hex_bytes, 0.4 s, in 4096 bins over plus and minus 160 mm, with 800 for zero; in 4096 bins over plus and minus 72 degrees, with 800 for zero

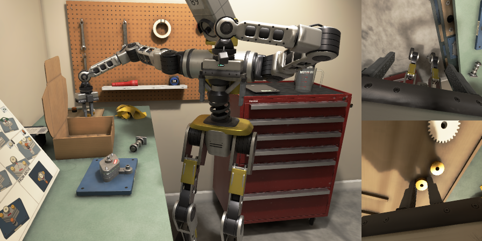R -495 448 1472, 0 100 0, 76 0 66, 23. L 126 205 843, 0 100 0, -93 0 38, 110. Base. Camera 472, 0 31 95, 100 -1 0

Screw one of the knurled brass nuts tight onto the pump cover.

79E7E55D28017FE7E2D78800800800800800800000800800800
